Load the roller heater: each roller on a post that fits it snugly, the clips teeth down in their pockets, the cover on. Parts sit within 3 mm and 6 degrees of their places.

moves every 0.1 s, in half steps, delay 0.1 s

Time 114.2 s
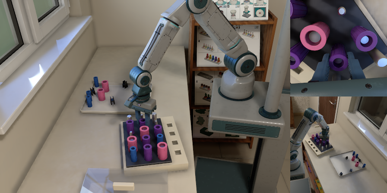C533 R490694497500600500413499550032e544570524

hold
hold
hold
hold
R498486501
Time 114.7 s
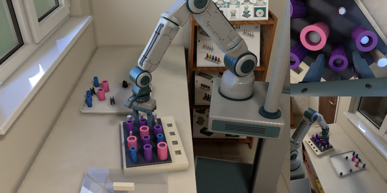C533 R490694497500600500413499550053e544570524

R499452503
R489428517500502500500
R468434547500508500500
R447458576499514498500
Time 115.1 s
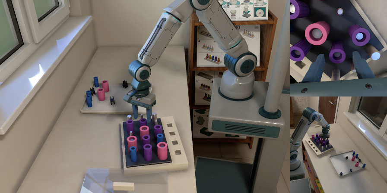C533 R489683499499600500414499551053e548566528

R437482592499518498500
R434496596500518500500
R434504596501520502500
R432506596500520500500
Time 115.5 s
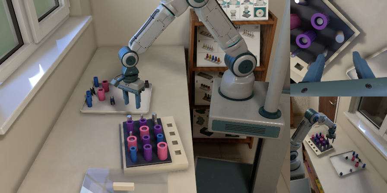C533 R478680516500600500420500560053e545568534

R434506596500520500500
R434506596500522500500
R434506596501522502500
R434506596501522502500
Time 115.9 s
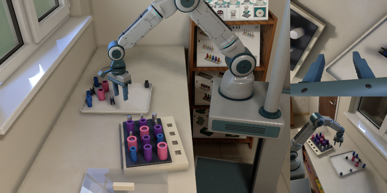C533 R464681536500600500430500571053e537574541

R434506596500522500500
R432506596500522500500
R432506596501520502500
R434508596501520502500
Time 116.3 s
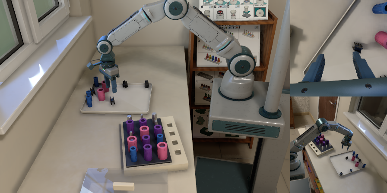C533 R450682556501600500442500582053e528584549

R436514595500518500500
R442526587500516500500
R453544565501514502500
R470548540501510502500
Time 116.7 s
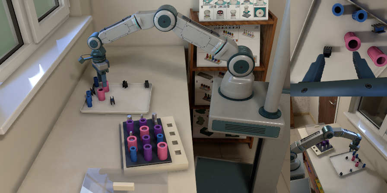C533 R436686578501600500455500589053e517604560

R486530520
hold
hold
hold
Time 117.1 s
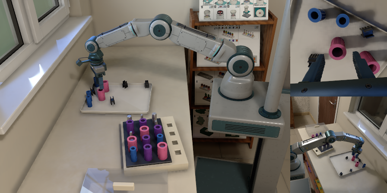C533 R433692582500600500458500591053e515608561

hold
R500526500
R501550497
R501560497
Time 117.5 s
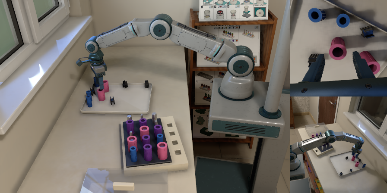C533 R433695582500600500457500591053e514610562

R500544500
R500526500
R500508500
hold
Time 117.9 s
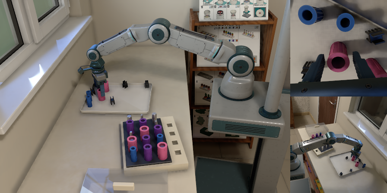C533 R433703582500600500457500590053e513613562

hold
R500500500500500500480
hold
hold
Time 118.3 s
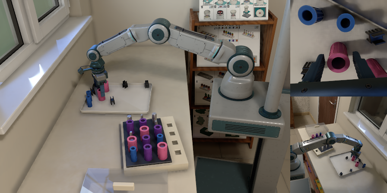C533 R433703581500600500457500590048e513613562

hold
R500494500
R500462500500500500492
R500426500
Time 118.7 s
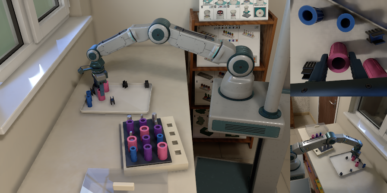C533 R433702581500600500457500590038e513613562

R504400499500496500500
R510396492500492500500
R525402476500488500500
R545418454500486500500
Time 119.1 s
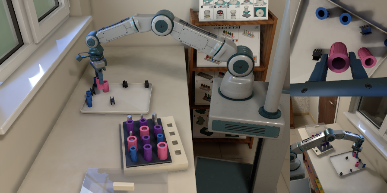C533 R434682580499600500454499589038e517604561

R563442437500486500500
R574466429499484498500
R579486425499484498500
R580496421499484498500
